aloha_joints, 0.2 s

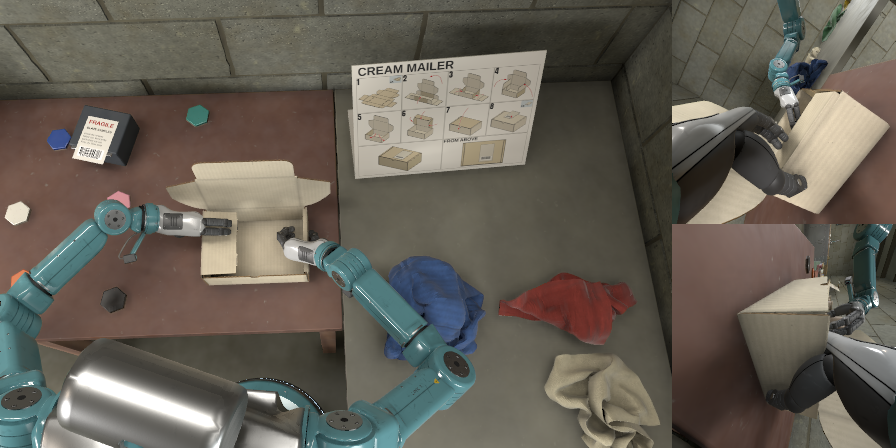R joints 38 41 -55 100 59 -31 -70, 524 -116 25, 69 8 -72, -9 100 2, 29, tips 15 25 124, 21 69 126, 4 69 126. L joints 47 38 -51 90 103 -48 -77, 504 80 80, 25 -40 -88, 4 91 -41, 56, tips 15 -11 124, 21 -84 125, 4 -81 125. Torso joints 292. Base. Camera 96 -231 1384, 32 3 -95, 7 -100 0
[0.814, 0.662, -0.895, 1.570, 1.795, -0.839, -1.340, 0.59, 0.015, -0.011, 0.124, 0.021, -0.084, 0.125, 0.004, -0.081, 0.125, 0.667, 0.722, -0.967, 1.752, 1.022, -0.542, -1.217, 0.30, 0.015, 0.025, 0.124, 0.021, 0.069, 0.126, 0.004, 0.069, 0.126, 0.292, 0.000, 0.000, 0.000]

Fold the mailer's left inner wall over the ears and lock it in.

[0.817, 0.676, -0.915, 1.606, 1.741, -0.807, -1.290, 0.56, 0.015, -0.012, 0.124, 0.021, -0.082, 0.125, 0.004, -0.081, 0.125, 0.656, 0.722, -0.971, 1.744, 1.017, -0.514, -1.236, 0.28, 0.015, 0.027, 0.124, 0.021, 0.069, 0.126, 0.004, 0.069, 0.126, 0.292, 0.000, 0.000, 0.000]
